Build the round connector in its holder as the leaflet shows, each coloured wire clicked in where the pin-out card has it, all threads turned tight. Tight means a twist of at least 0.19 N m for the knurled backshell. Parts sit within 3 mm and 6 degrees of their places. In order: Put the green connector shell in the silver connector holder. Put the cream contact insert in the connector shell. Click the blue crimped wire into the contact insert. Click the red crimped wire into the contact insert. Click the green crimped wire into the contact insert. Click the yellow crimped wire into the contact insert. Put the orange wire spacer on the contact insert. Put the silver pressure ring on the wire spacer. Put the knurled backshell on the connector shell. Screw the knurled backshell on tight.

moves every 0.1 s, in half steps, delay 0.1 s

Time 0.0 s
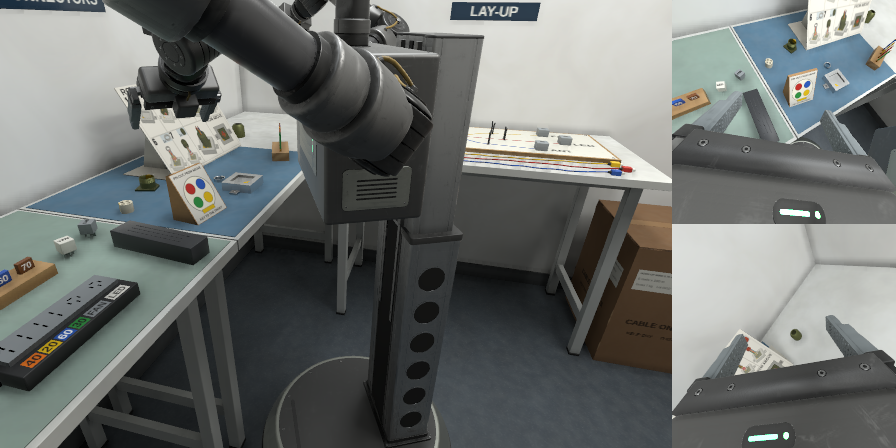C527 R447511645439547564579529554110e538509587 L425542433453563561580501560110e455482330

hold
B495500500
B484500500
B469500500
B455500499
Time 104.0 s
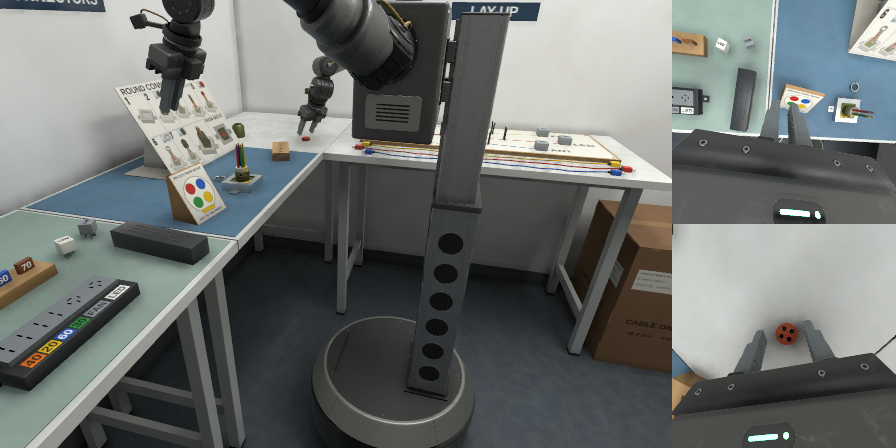C527 R467607664466587537574500568052e540519665 L412544464462591514535500594013e452466396

R500518500e500510500
Re500500500
hold
R500498500500500500460
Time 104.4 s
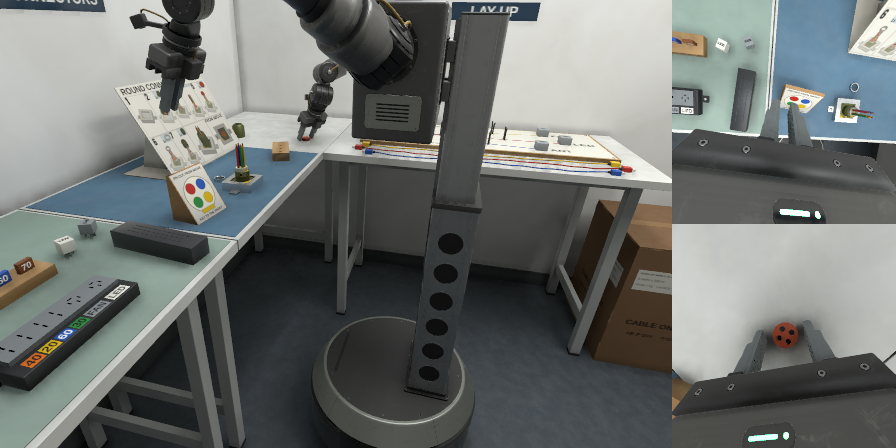C527 R467610664466587537574500568052e539520665 L412543464462591514535500594013e452466396

R500500500500500500460
R498500500500500500460
R500500500500500500462
R500500500
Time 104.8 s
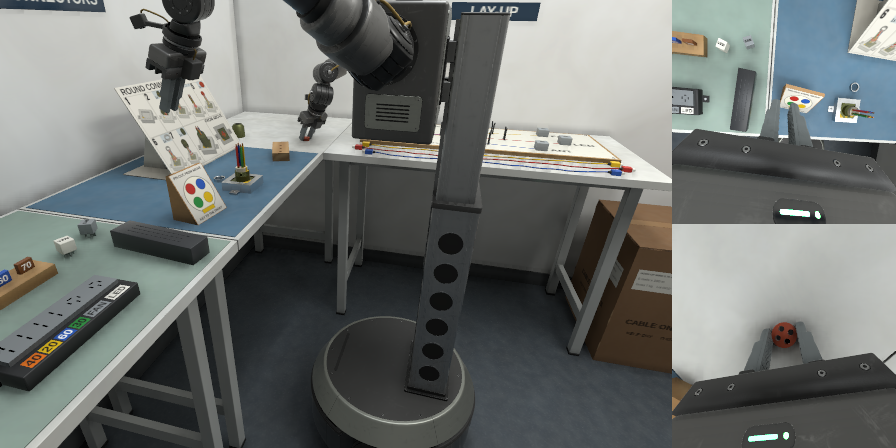C527 R467610664466587536574500568033e539520665 L412543464462591514535500594013e452466396

hold
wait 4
R500482500
R496462496
R483444474498494500500
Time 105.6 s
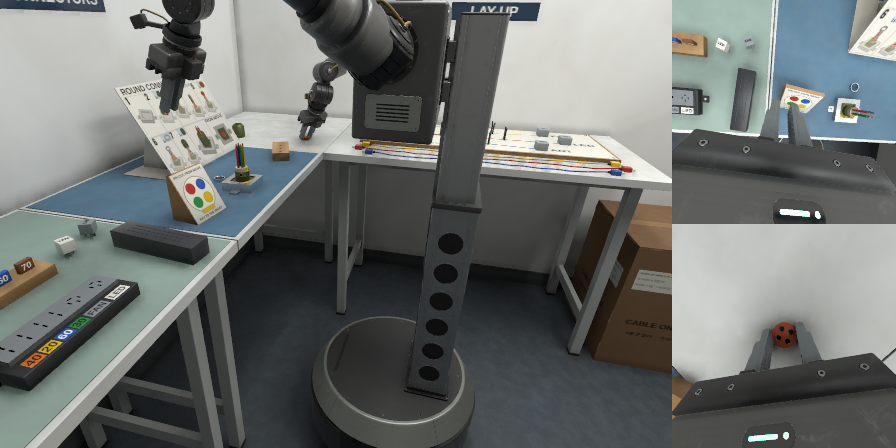C527 R466607664466587536574500568033e540519665 L412543464462591514535500594013e452466396

R468442446498486498500
R449446414498476496500
R436454394499472494500
R432460388497470494500
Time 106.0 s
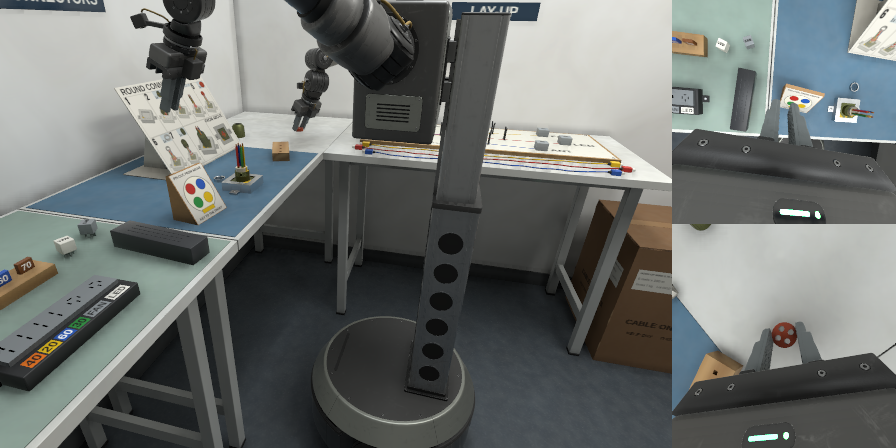C527 R455595646463588529561500579033e529515663 L412543464462591514535500594013e452466397

R433462384497470494500e397474466
R439464380496468496500e398456458
R444466375498468498500e399450450
R450468372498468498500e406450445
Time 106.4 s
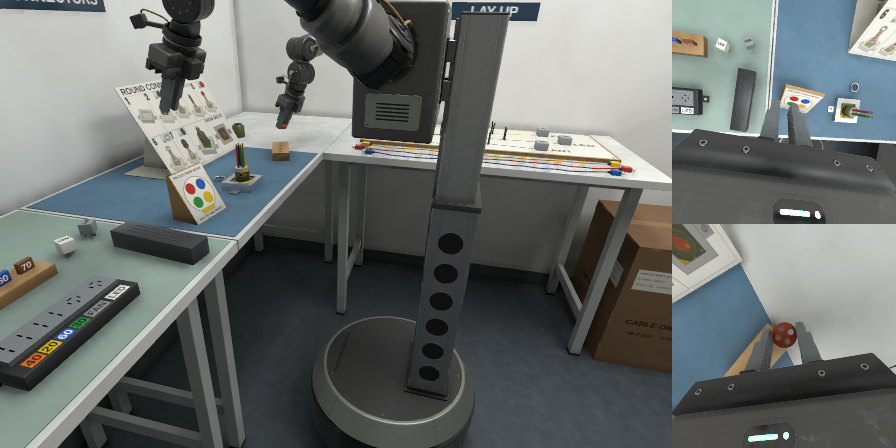C527 R444589625461590520545499589033e508507655 L412544464462591514535500594013e452466397

R456470370498470498500e410454439
R461476369498468500500e415462434
R465478367498468500500
R467476367498468500500
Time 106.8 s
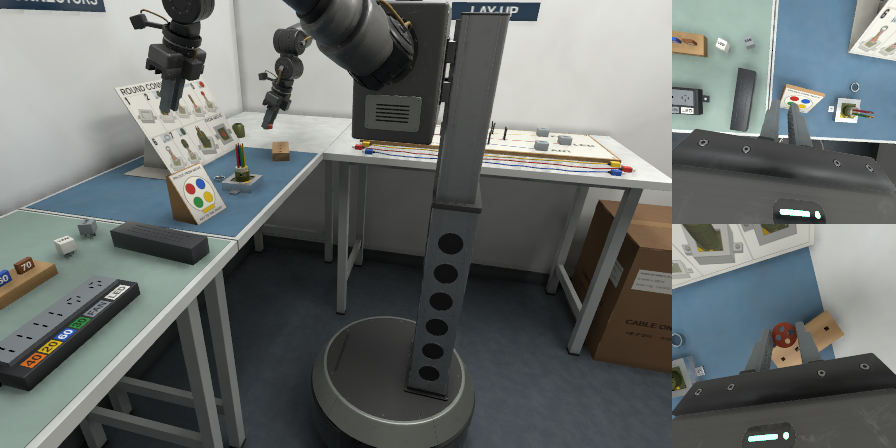C527 R436583598458590511524500597033e490500642 L412544464462591514535500594013e452466397

R469476368498470502500
R473476366498470504500
R481474365498470504500e441480419
R489472366498468504500e447472413
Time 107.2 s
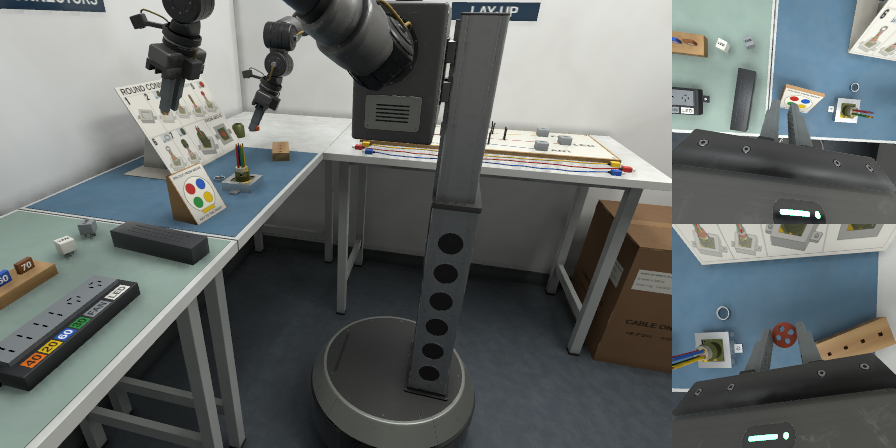C527 R430578571455589500503501600033e476496625 L412543464462591514535500594013e452466397

R494470362500468504500e450472408
R499470365499470506500
R503470367499470506500
R506476376499472506500
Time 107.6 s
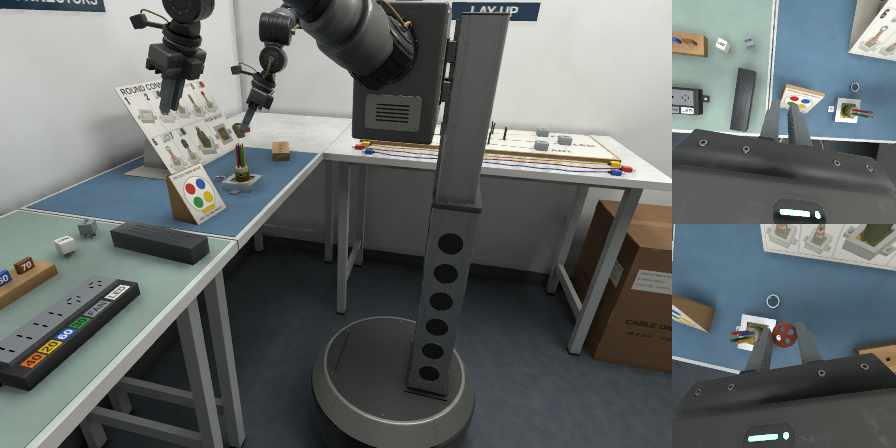C527 R430572543453588490481501598033e466491606 L412544464462591514535500594013e452466397

R506488394500476504500
R504508434500484504500
R501524470
R500524496
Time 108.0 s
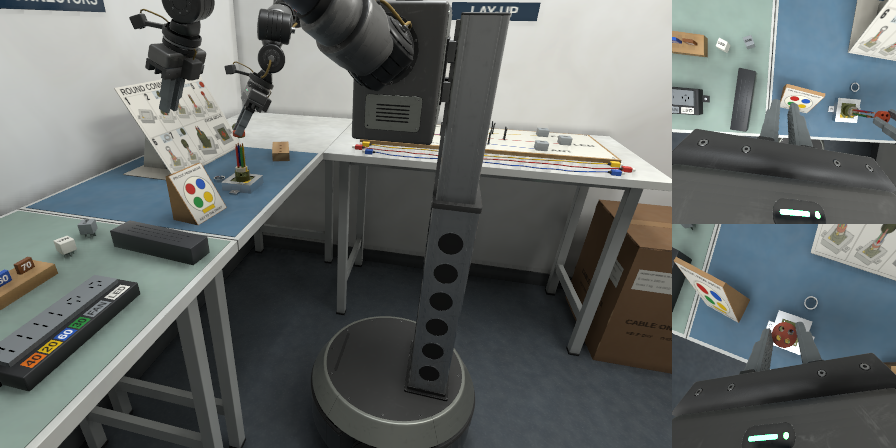C527 R430573527453587485469500595033e462493595 L412544464462591515535500594013e452466397

R500514502498500500500
R500506502
hold
hold
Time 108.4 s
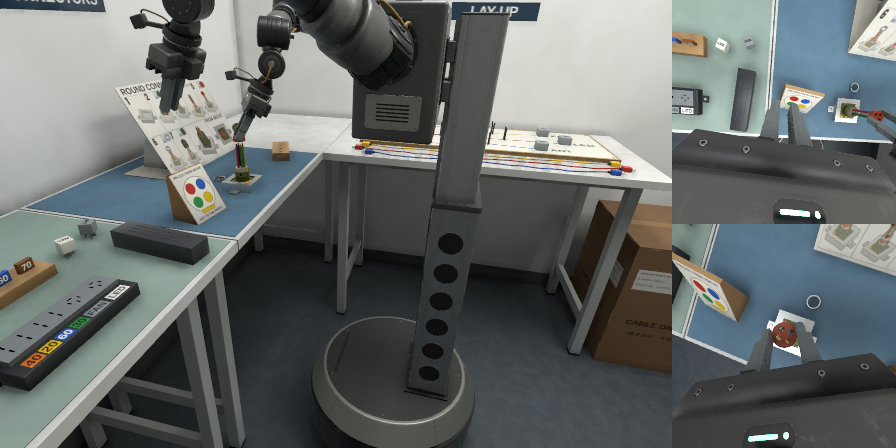C527 R430575528453587484469501595033e462495596 L412543464462591514535500594013e452466397

hold
hold
R500500502500498500500
R500502502502496500500
R500504502
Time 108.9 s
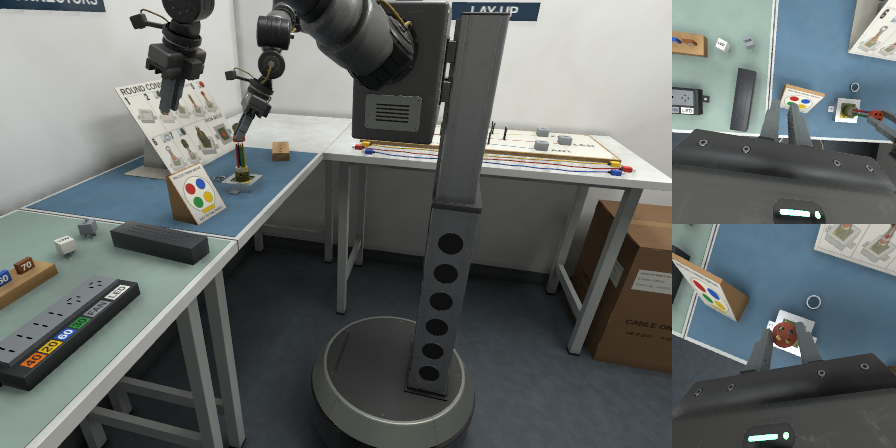C527 R430575528453587484468500595033e462495596 L412543464462591514535500594013e452466396

R500508502500498500500
R500510500
R500510500
R500508500
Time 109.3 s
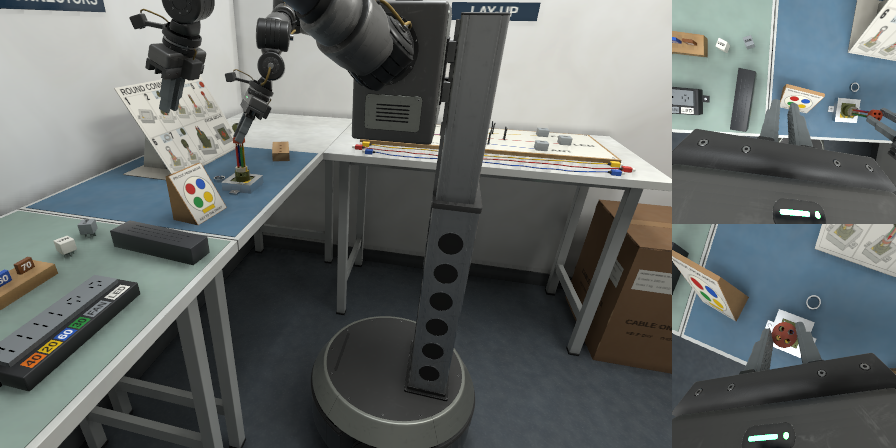C527 R430577528453587484467500594033e462497597 L412544464462591514535500594013e452466396

R502510500
R502510500
R500510500
R500508500
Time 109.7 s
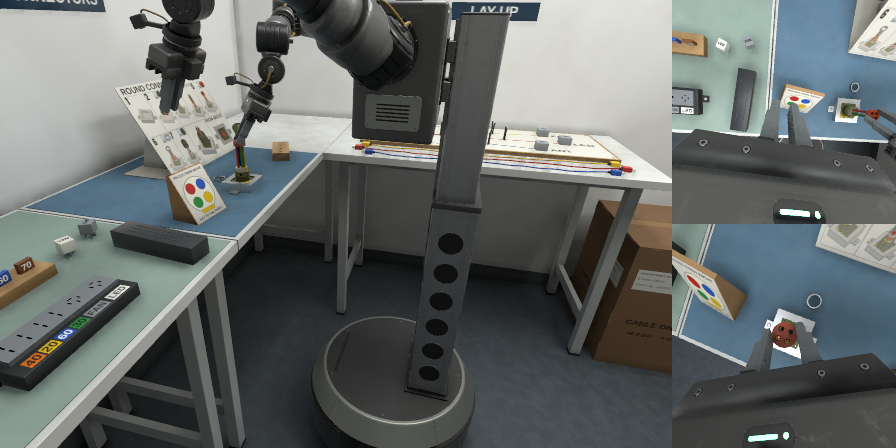C527 R430579528453587484467500594033e462498597 L412543464462591514535500594013e452466396

R500510500
hold
R500504500
hold
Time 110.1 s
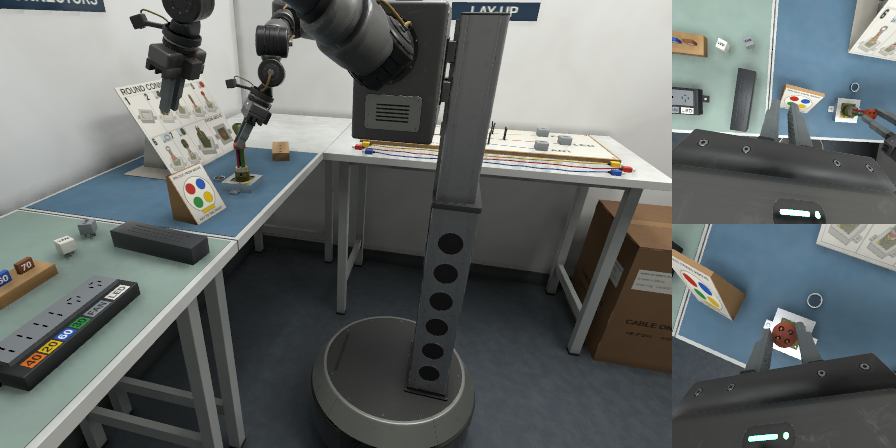C527 R430580528453587484467500594033e461500596 L412543464462591514535500594013e452466396

hold
hold
R502512500
R502524500
R500534500
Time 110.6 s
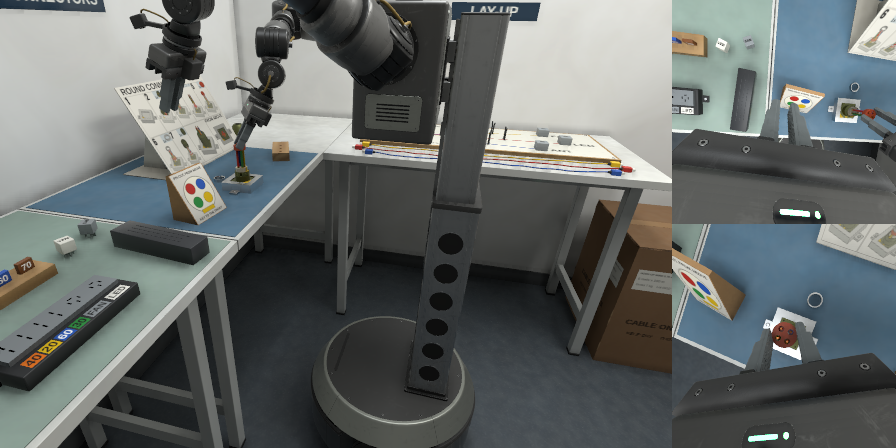C527 R430583528453587484467500594033e461502596 L412543464462591514535500594013e452466396

R500536500
R500538500
R500538500e496524496
R502536500
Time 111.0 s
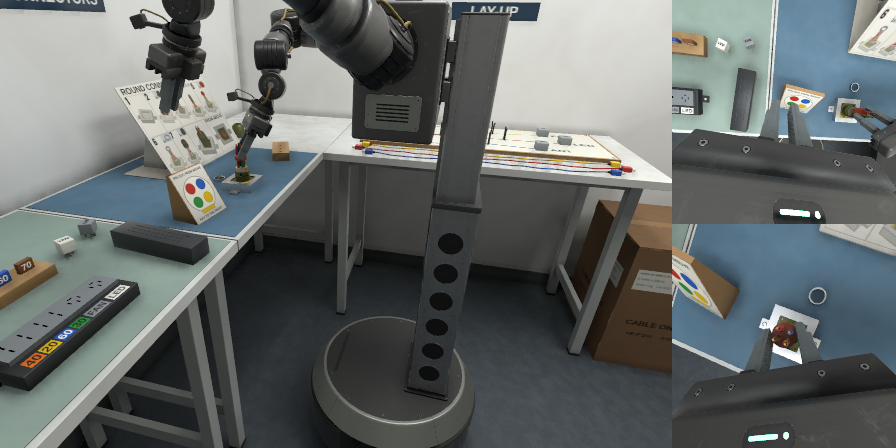C527 R430591528453587484467500594033e460508596 L412544464462591514535500594013e452466396

R502528500
R500516502
hold
R500500500
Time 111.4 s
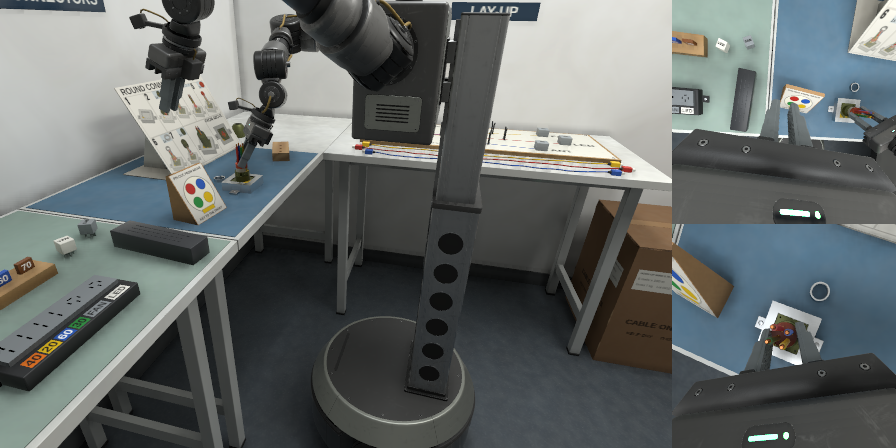C527 R430594528453587484467500594033e460510596 L412543464462591514535500594013e452466396

hold
hold
hold
R500500500500500500515
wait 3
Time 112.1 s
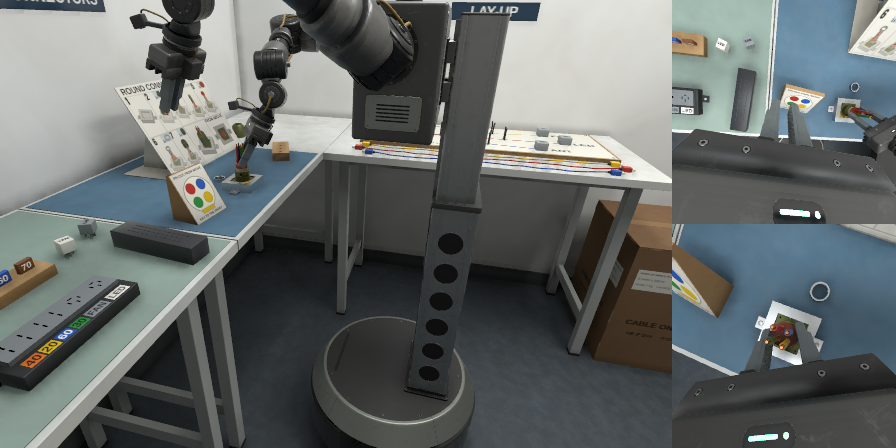C527 R430594528453587484467500594045e460510596 L412543464462591514535500594013e452466396

R502498500
R510486503
R515468506
R519448508
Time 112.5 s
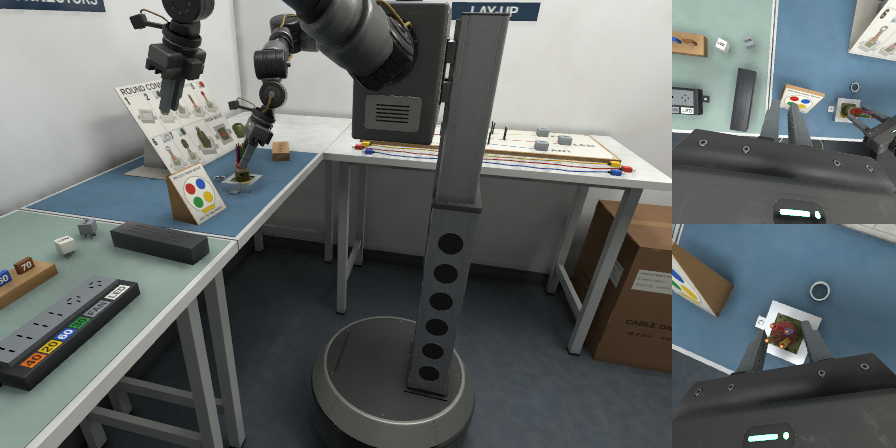C527 R431593528453587484467500594048e460508596 L412544464462591514535500594013e452466396

R517434508
R505420507502498498500
R487412509502492496500
R452416519505482494500
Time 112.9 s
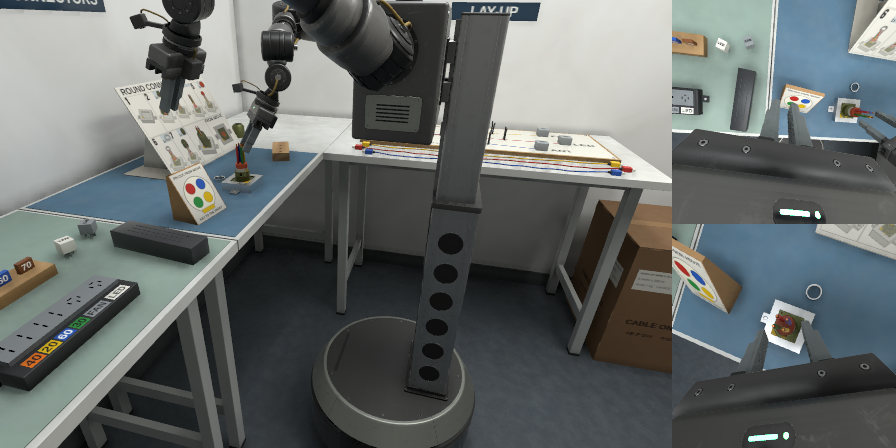C527 R433578530454587484466500594048e463495599 L412543464462591514535500594013e452466396

R424434530505472493503
R413488536505466493500e515506546
R422548533503464494504e503542530
R439596523503462494500
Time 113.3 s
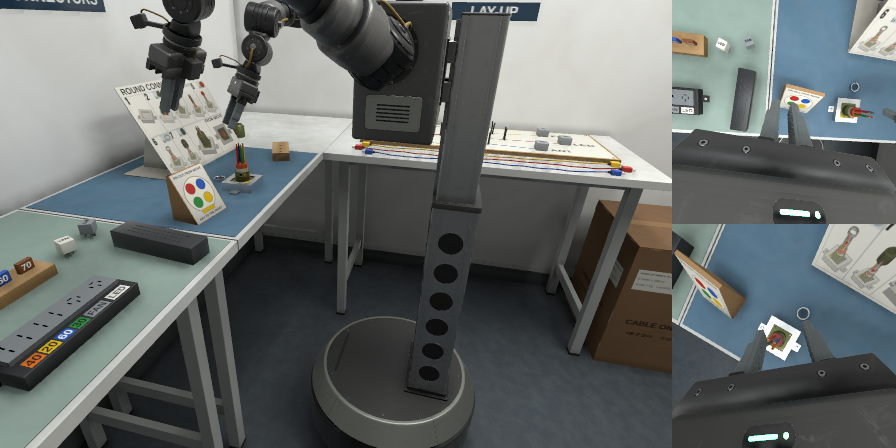C527 R419570535462590478448499586052e466495607 L412543464461591514535500594013e452466396

R458616513502464496500
R475616509502470496500
R483604508500478498500
R491582505500488500500
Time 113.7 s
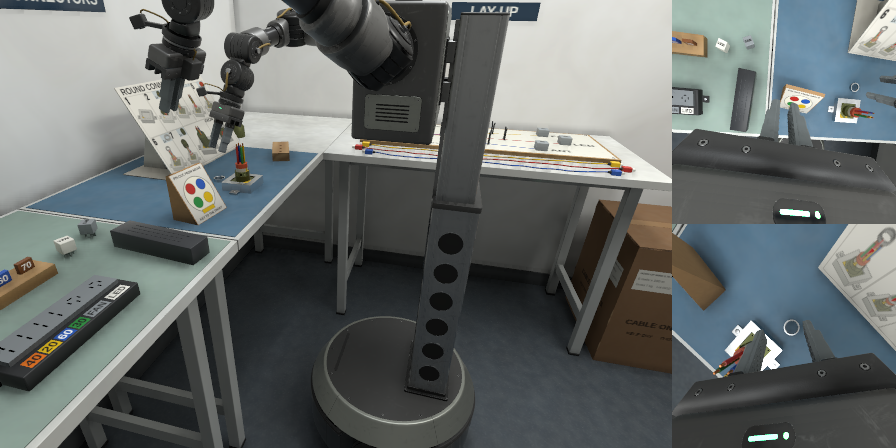C527 R410592539471591472430500571052e464511606 L412544464462591514535500594013e452466396

R498556502500494500500
R502528498
R502510498
hold
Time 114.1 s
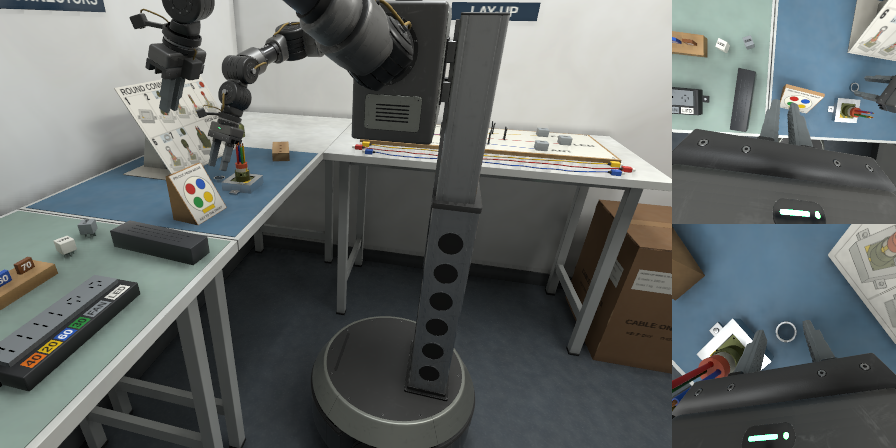C527 R410602539472591470427500568052e463516606 L412543464462591514535500594013e452466396

hold
hold
R500516500500500500494
R500530500
R500540500
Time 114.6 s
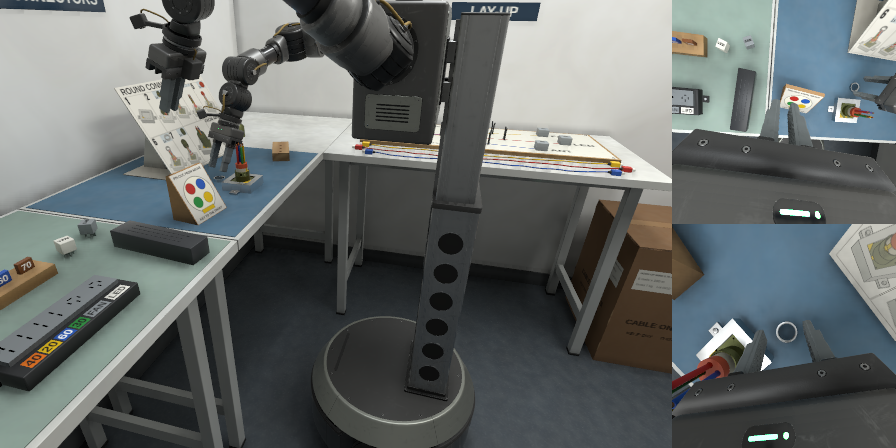C527 R410604539473591470427500568046e463518605 L412543464462591514535500594013e452466396

R500536500
R502524500
hold
hold
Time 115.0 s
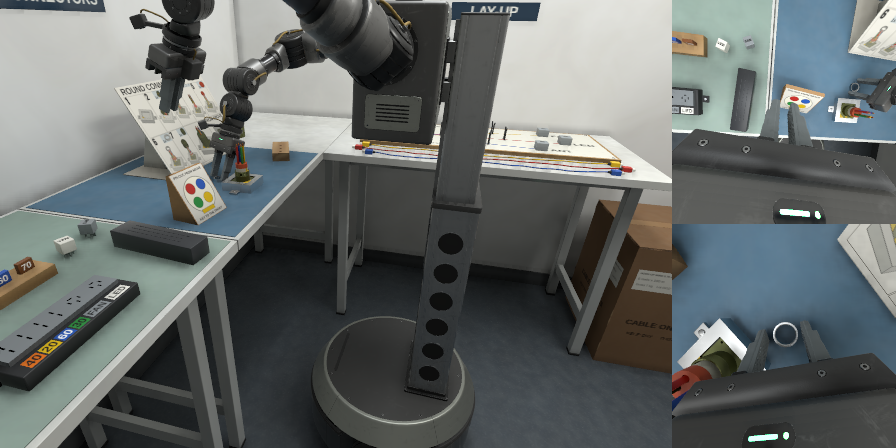C527 R410610539472591470427500568046e463522605 L412544464462591514535500594013e452466396

R500500500500502500460
R500500500500502500460
R500500500500500500460
R500500500500500500490
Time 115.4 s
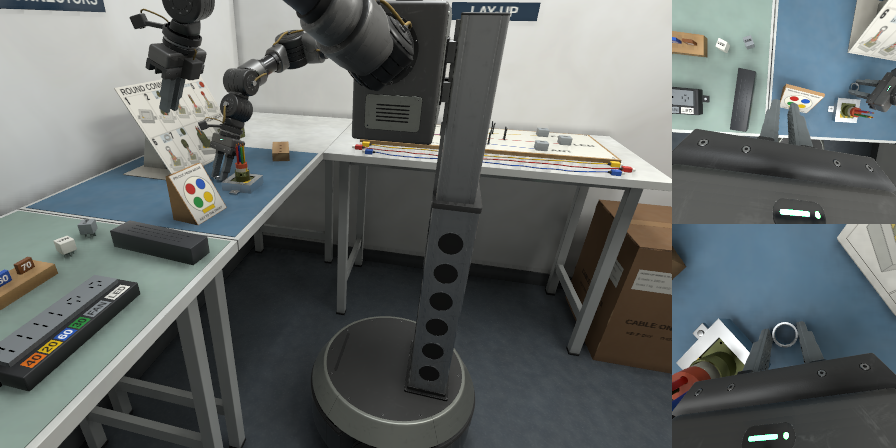C527 R410610539472591471427500569033e463522605 L412543464462591514535500594013e452466396

R500500500500500500490
R502500500500500500490
hold
hold
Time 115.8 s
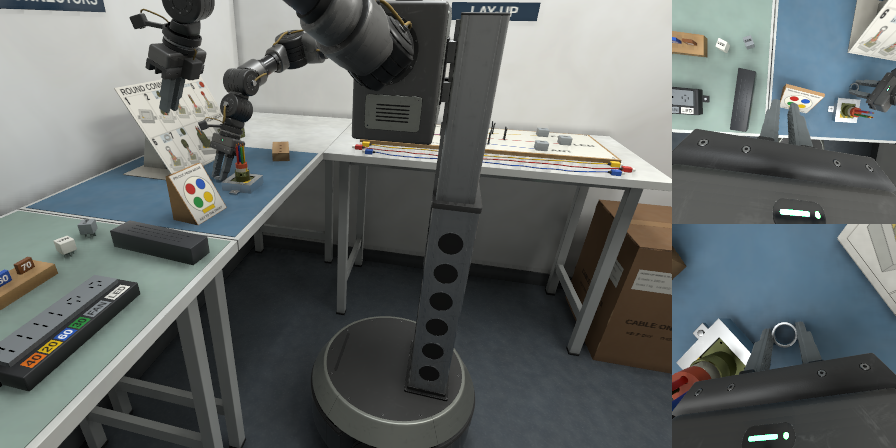C527 R410610539472591471427500569033e463522605 L412543464462591514535500594013e452466396

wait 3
R500482500
R500460500
R504428498500508500500
R511406495500516500500
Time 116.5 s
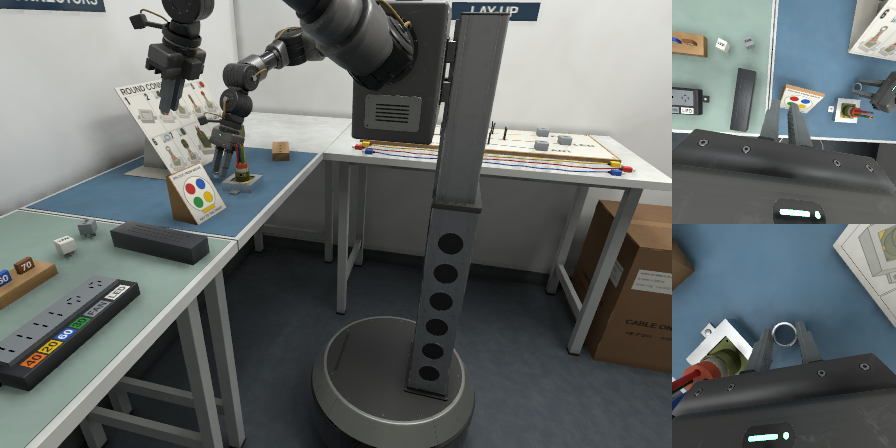C527 R410603539472591471429500570033e464517606 L412544464462591514535500594013e452466396

R517384490500526500500e502414500
R528378485502534498500e501408488
R543386477502540498500e501416478
R560408467500540498500e498428464
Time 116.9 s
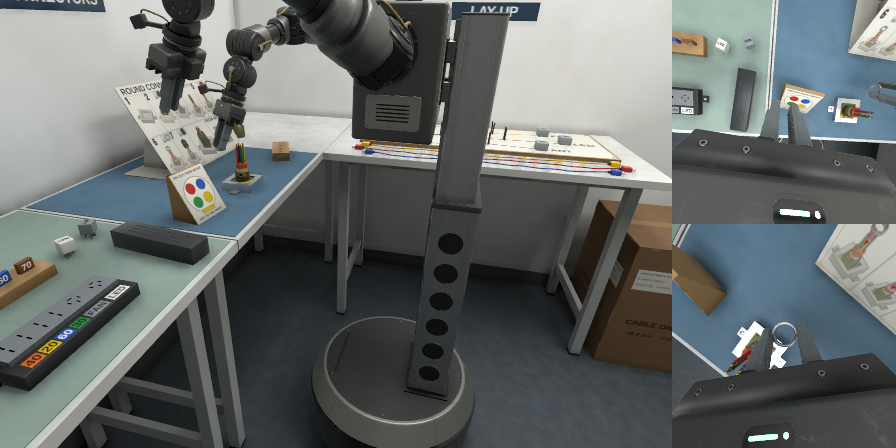C527 R416579536466592478446500584033e464500605 L412543464462591514535500594013e452466396

R575440458500538500500
R579470457500532502500
R556502468500520500500
R524522485500510500500
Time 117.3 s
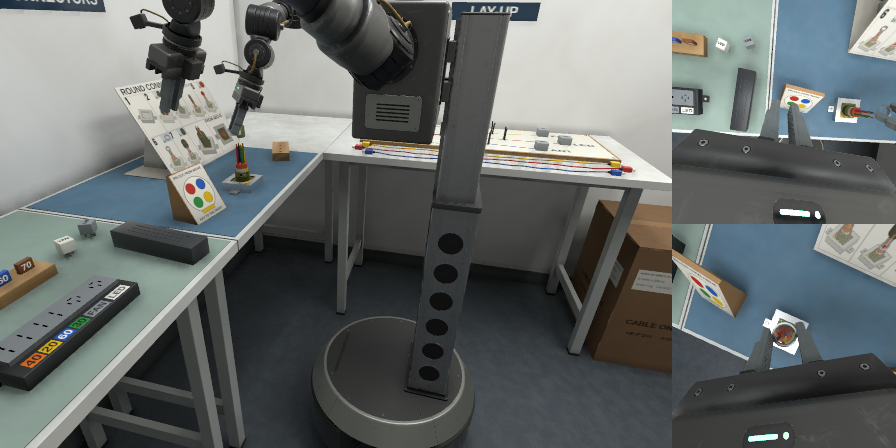C527 R430571528461591486465500594033e463492596 L412543464462591514535500594013e452466397

R504524496
R500516502
hold
hold
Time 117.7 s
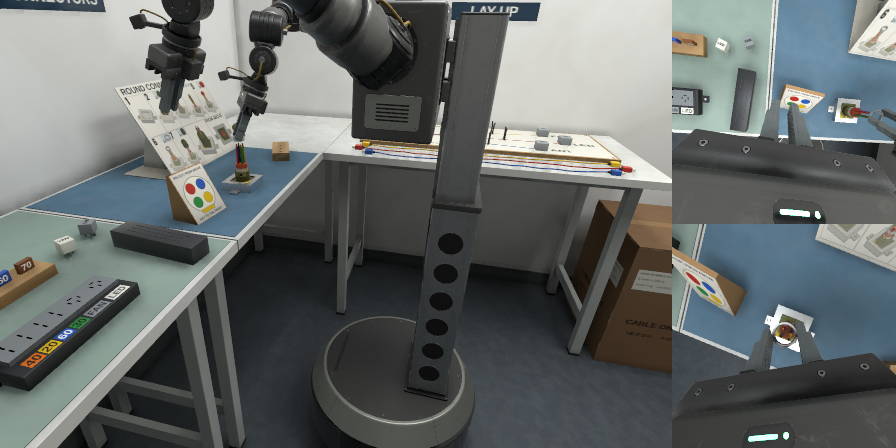C527 R430575528461591486467500594033e462495595 L412544464462591514535500594013e452466397

hold
hold
hold
R500504500500500498500
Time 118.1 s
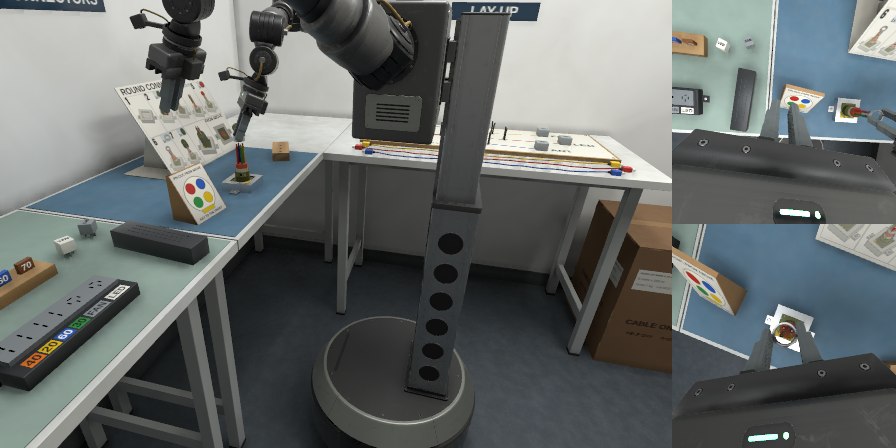C527 R430575528461591487467500594033e462494595 L412544464462591514535500594013e452466396

R500508500
R502516500
R500520500
R500528500
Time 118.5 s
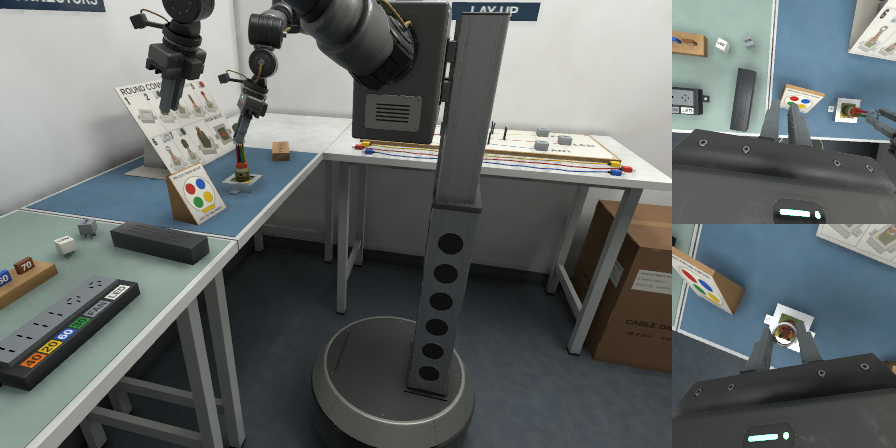C527 R430578528462592487467500594033e461497594 L412543464462591514535500594013e452466396

R500532500
R502536500
R502536500
R502536500
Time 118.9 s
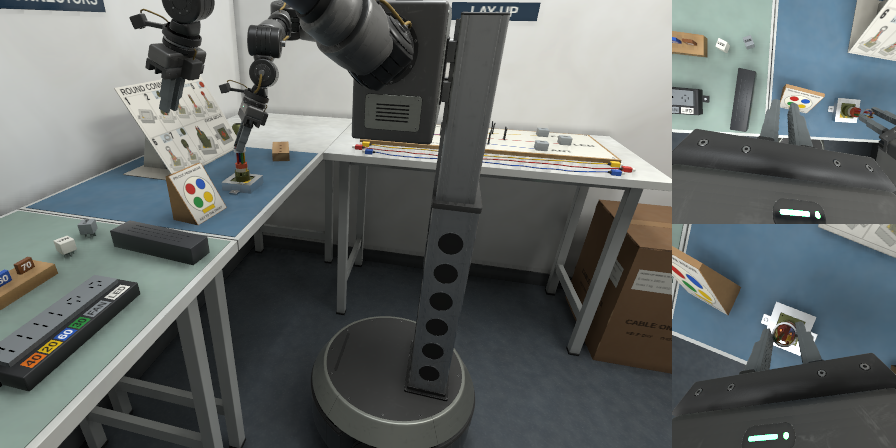C527 R430585528462592487467500594033e460502594 L412543464462591514535500594013e452466396

R500534500
R500530500
R500524500
R500514500
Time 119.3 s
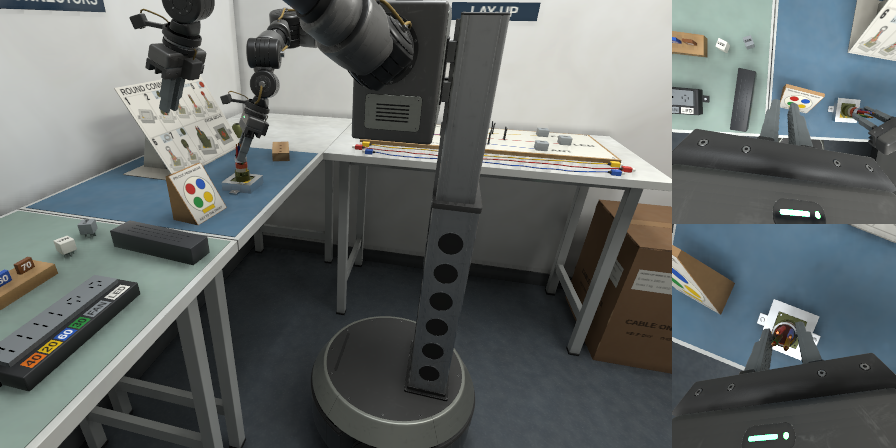C527 R430591528462592487467500594033e460507594 L412543464462591514535500594013e452466396

hold
hold
R500500500500500500515
hold
hold
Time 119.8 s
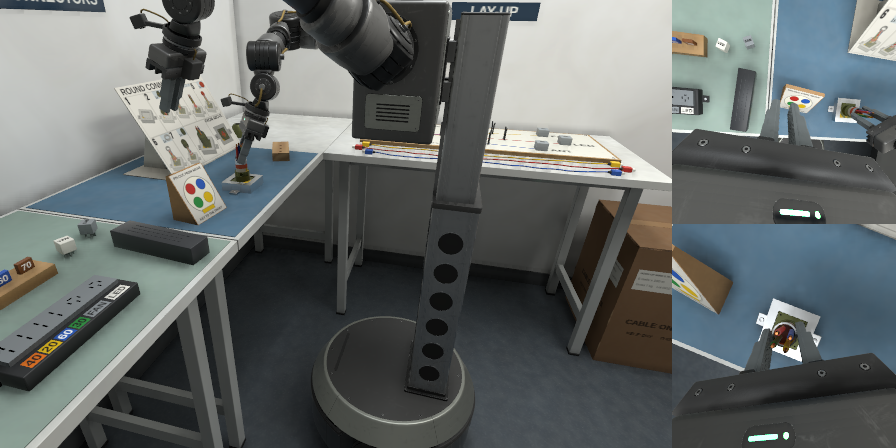C527 R430592528462592487467500594034e460508594 L412544464462591514535500594013e452466396

hold
hold
hold
R504492502
R512476503
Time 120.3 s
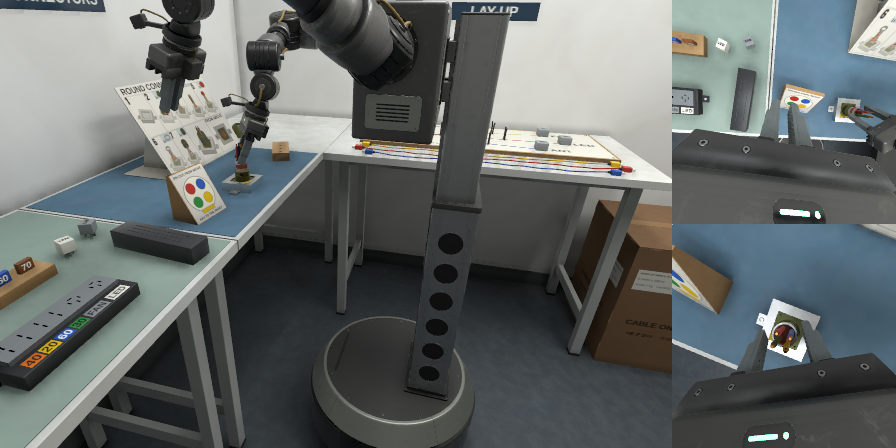C527 R430591528462592487467500594048e460507594 L412544464462591514535500594013e452466396

R515454506
R515434506
R521432525500504500500e516432522
R536450558502510500500e526420539
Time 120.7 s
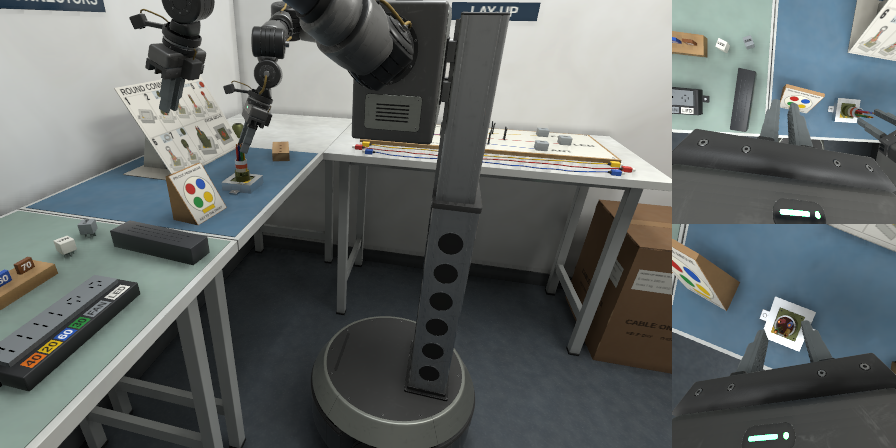C527 R434580530462591487467500595048e462498596 L412544464462591514535500594013e452466396

R546474594502516500504e533438560
R547492618502522500500e537470579
R531504632502524500505e543494598
R506508638502524502500e552506607
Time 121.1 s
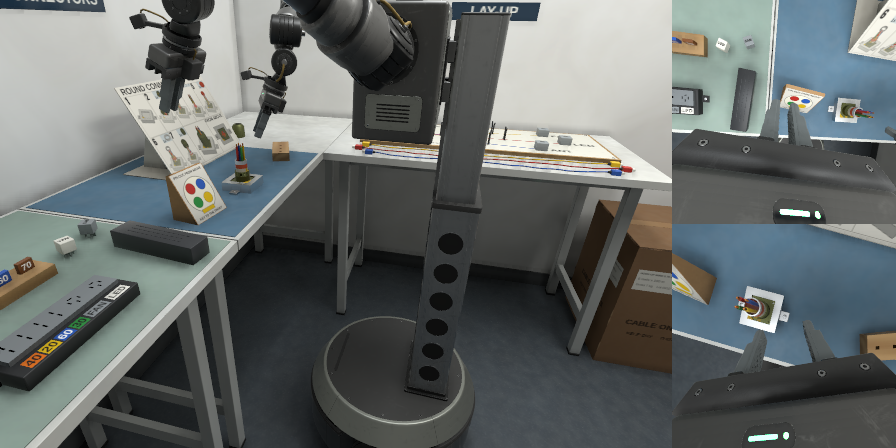C527 R442577551460591493481499598053e469489611 L412543464462591515535500594013e452466396

R484508637502522504500
R471508632502522504500
R465508633504522504504
R463508635504522504500
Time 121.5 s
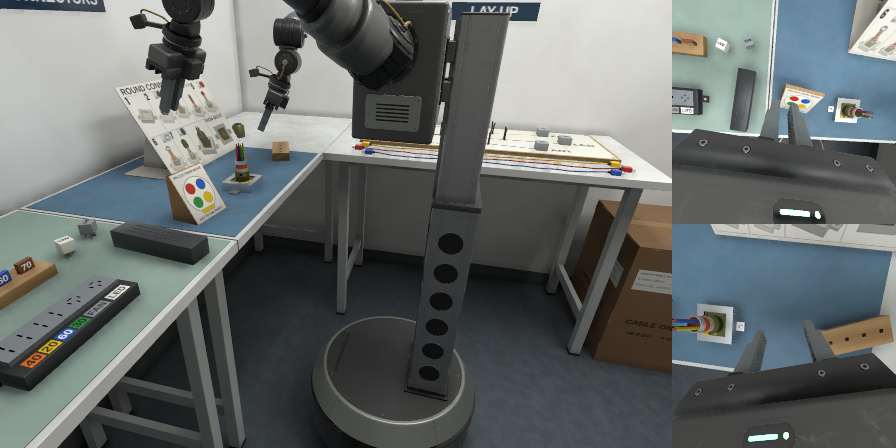C527 R437578579456590501496497600057e482494633 L412543464462591514535500594013e452466396

R462508635501522506500e568520572
R463508633501524506500
R465506633501522506504
R465508633501522506500
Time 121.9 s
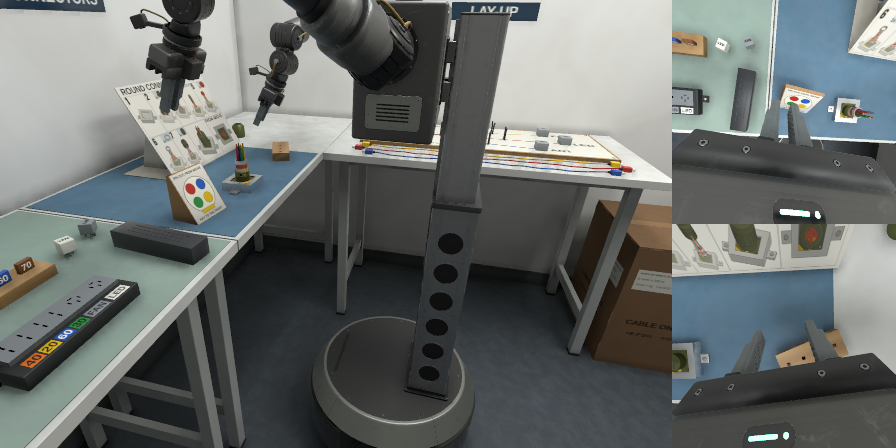C527 R430580606454588509512497599061e496498646 L412543464462591514535500594013e452466396

R463508631501522506500
R463508633501524506500
R463506633501522506503e528510519
R463506633501522506500
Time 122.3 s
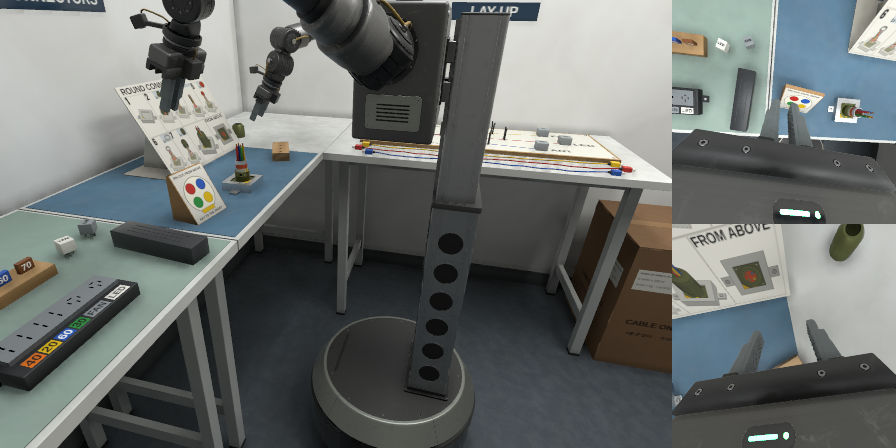C527 R423582634453587516528497596064e505502653 L412543464462591514535500594013e452466396

R459504632501522506500
R453506628501522506500
R435506615503522506504
R414506599503522508500
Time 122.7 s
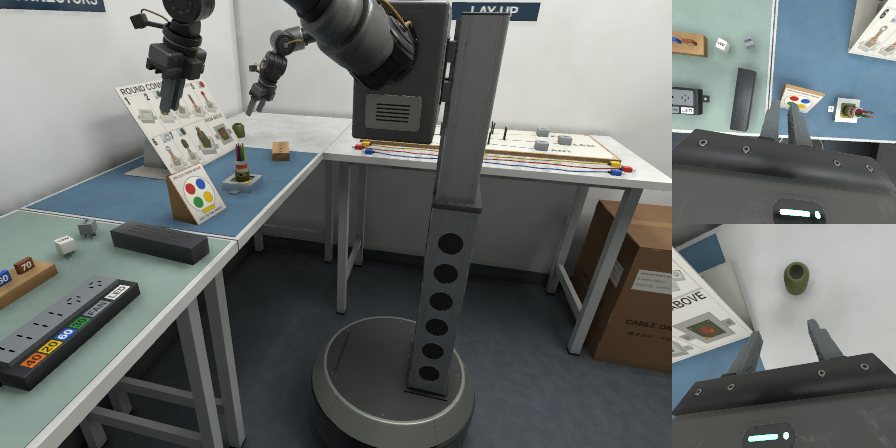C527 R413583660453585524542498591068e504506653 L412543464461591514535500594013e452466396

R400508581501522510500
R402514563501520510500
R425524540501514506500
R458534517502506504500
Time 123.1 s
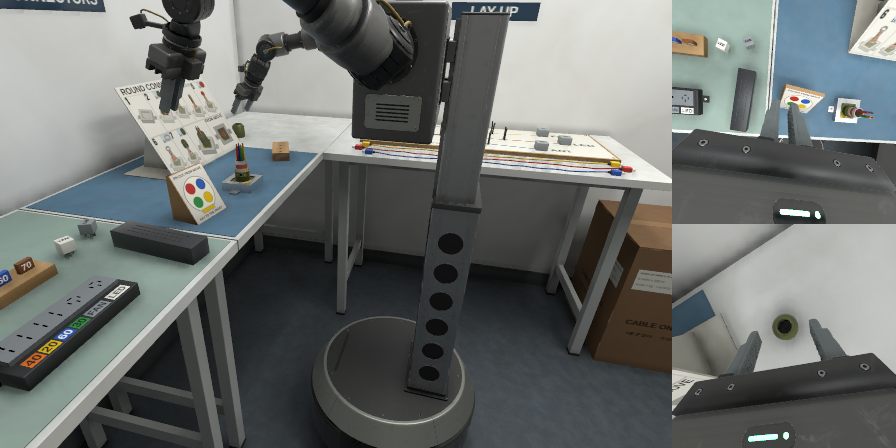C527 R395586675452582531554500584068e487513641 L412544464462591514535500594013e452466397

R484530502
R496518498
hold
hold
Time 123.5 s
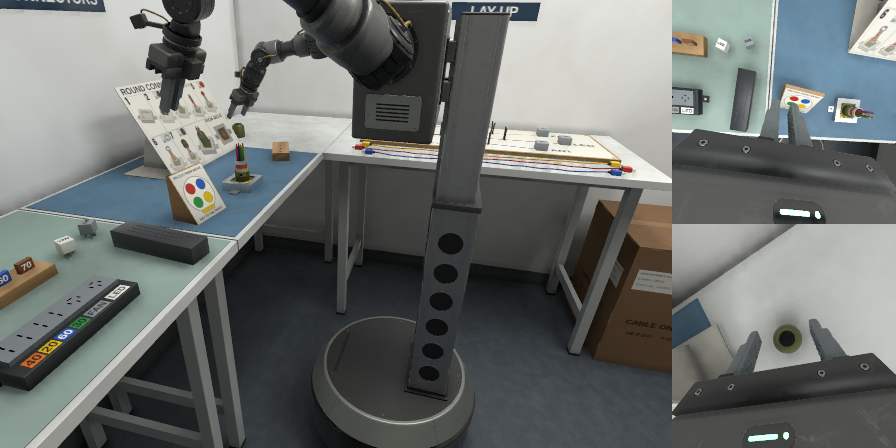C527 R394590675451582531554500584068e485516638 L412543464461591514535500594013e452466397

hold
hold
hold
R500498498
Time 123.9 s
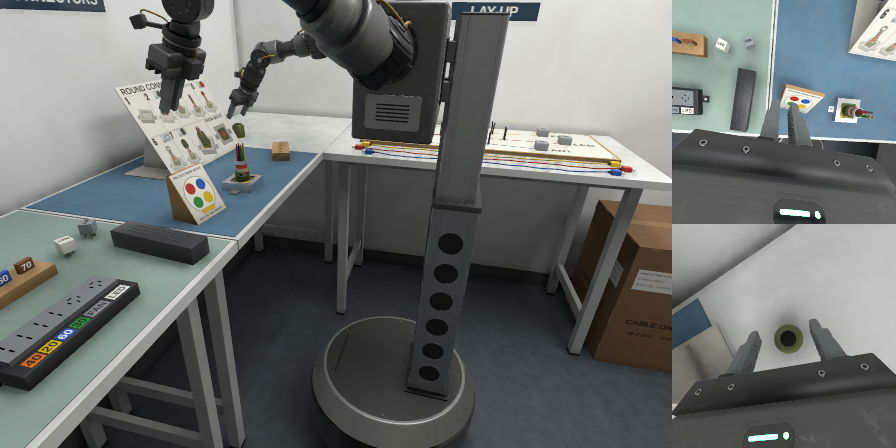C527 R393590675451581531554500584068e485516638 L412544464462591514535500594013e452466396

R498498498
R498500498
hold
hold
